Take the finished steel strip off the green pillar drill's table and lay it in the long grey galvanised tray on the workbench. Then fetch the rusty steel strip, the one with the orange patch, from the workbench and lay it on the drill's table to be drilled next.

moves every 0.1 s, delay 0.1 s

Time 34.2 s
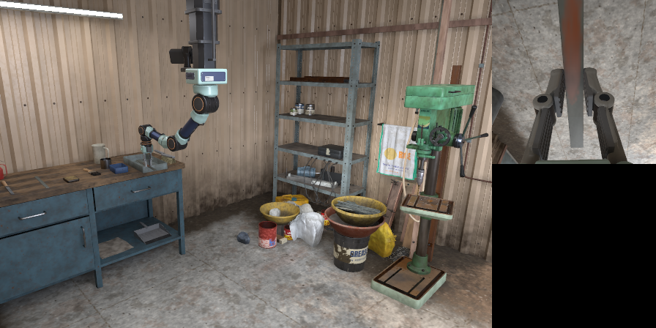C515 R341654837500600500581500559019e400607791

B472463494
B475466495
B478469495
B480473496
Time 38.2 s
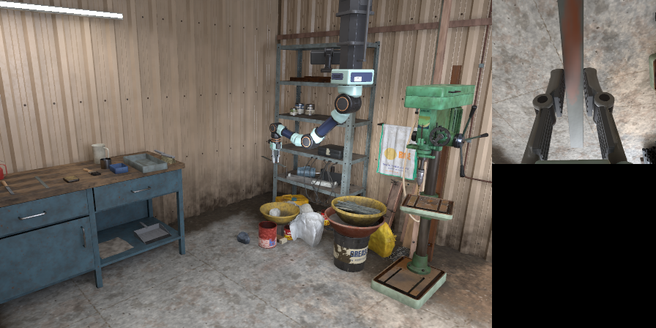C515 R559654866500600500590500543019e609607810

B473446492
B475448492
B476451493
B478456493
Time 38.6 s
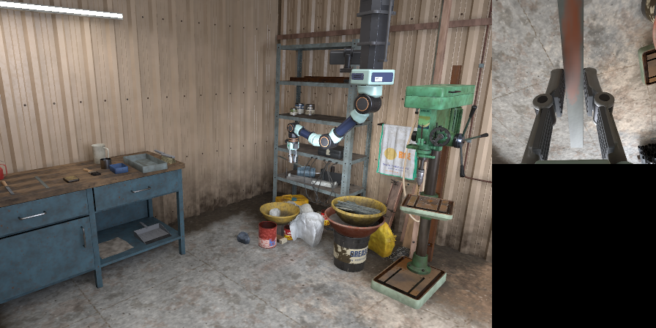C515 R589654868500600500591500541019e638607810

B479459494
B482463494
B484467495
B484477496
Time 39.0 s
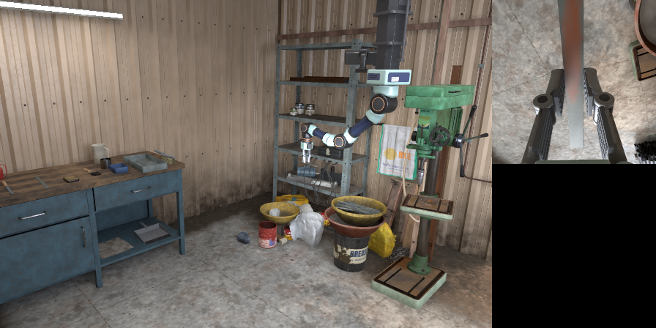C515 R612654869500600500592500539019e659607810

B482487496
B483494497
B487497498
B492497498
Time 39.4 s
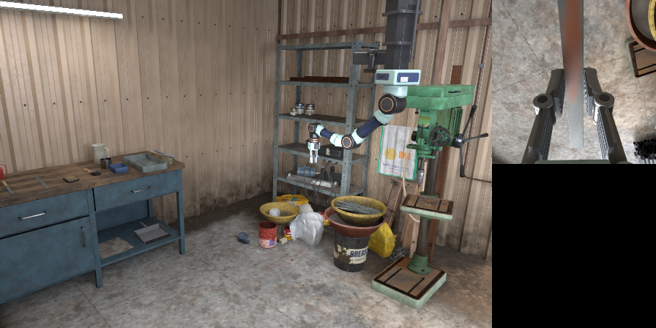C515 R622654866500600500593500538019e669607806

B495498498
hold
hold
hold
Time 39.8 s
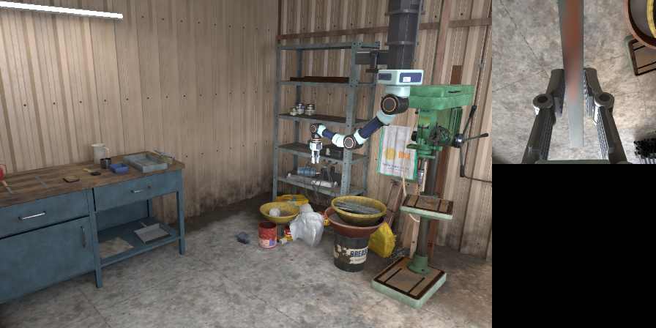C515 R625654864500600500593500537019e671607804

hold
R502500499
R510503496500499500500
R521507492500498500500
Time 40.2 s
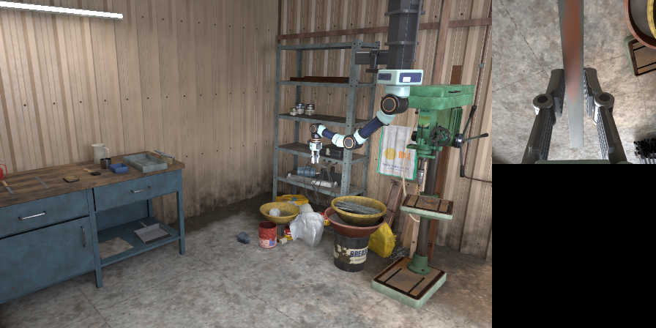C515 R625654864500600500593500537019e671607804

R533512488500497500500
R540515485500496500500
R545516483500496499500
R546516483500496499500
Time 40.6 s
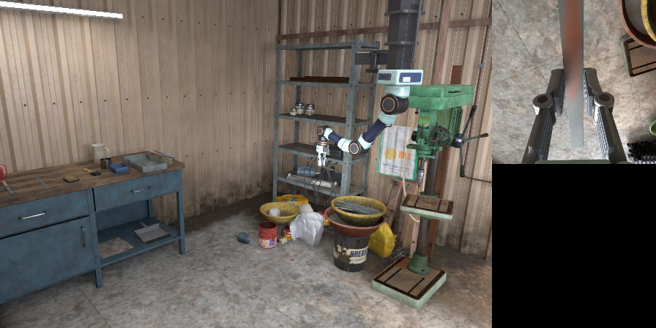C515 R638658859499600501591501542019e681617797

R547516483500496499500
R547517482500496499500
R546517483499496500500
R547517483499496500500
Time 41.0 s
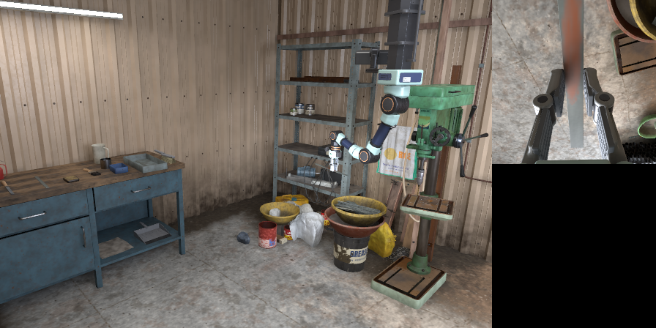C515 R658665851500600501588500547019e693626786

R547516483500496499500
R546516482500496499500
R546516483500496499500
R547517483500496499500
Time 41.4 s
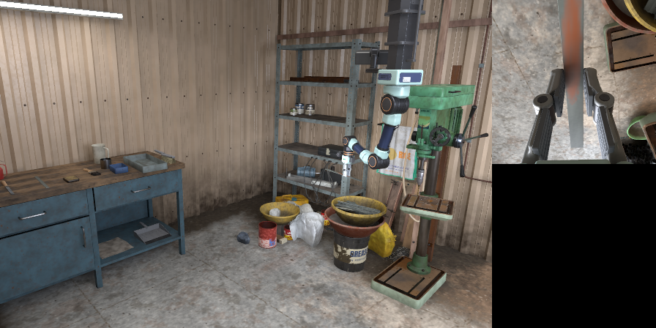C515 R679673844499600500585501553019e704631773

R548517483500496499500
R547516482500496499500
R547515482501495499500
R547515481501495499500
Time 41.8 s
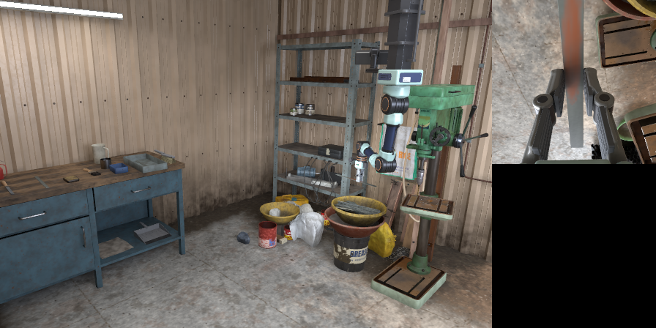C515 R700680836499600500581501558019e709632761

R546515481500496498500
R546514481500496498500
R547513479500496499500
R546512479500496499500
